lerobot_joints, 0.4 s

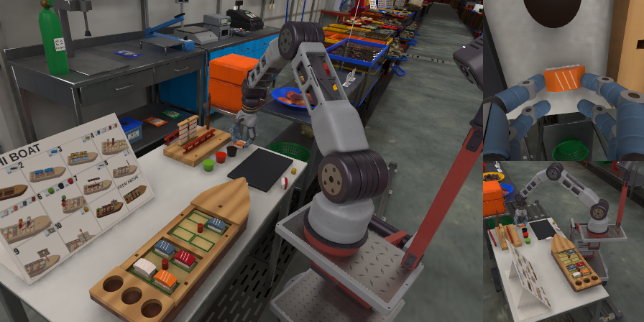R joints 111 49 87 4 40 -41, 52 -613 847, 2 -8 -100, 28 -96 9, 40, tips 18 -28 147, 18 28 146, -18 25 146, -18 -25 146. Torso joints 413. Base. Camera 956 265 1507, -62 -59 -52, -73 68 10
{"j1.pos": 111.5, "j2.pos": 49.1, "j3.pos": 87.0, "j4.pos": 4.4, "j5.pos": 40.0, "j6.pos": -40.9, "grip.pos": 32, "thumb_x.pos": 18.4, "thumb_y.pos": -27.9, "thumb_z.pos": 146.6, "index_x.pos": 18.4, "index_y.pos": 27.9, "index_z.pos": 146.2, "middle_x.pos": -18.4, "middle_y.pos": 25.4, "middle_z.pos": 145.7, "ring_x.pos": -18.4, "ring_y.pos": -25.2, "ring_z.pos": 145.9, "t1.pos": 413.3, "forward.pos": 0.0, "left.pos": 0.0, "turn_left.pos": 0.0}

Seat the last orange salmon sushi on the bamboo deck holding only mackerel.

{"j1.pos": 111.6, "j2.pos": 49.4, "j3.pos": 86.9, "j4.pos": 4.1, "j5.pos": 39.8, "j6.pos": -40.8, "grip.pos": 34, "thumb_x.pos": 18.4, "thumb_y.pos": -28.7, "thumb_z.pos": 146.2, "index_x.pos": 18.4, "index_y.pos": 28.9, "index_z.pos": 146.0, "middle_x.pos": -18.4, "middle_y.pos": 25.8, "middle_z.pos": 145.8, "ring_x.pos": -18.4, "ring_y.pos": -25.7, "ring_z.pos": 146.0, "t1.pos": 413.3, "forward.pos": 0.0, "left.pos": 0.0, "turn_left.pos": 0.0}
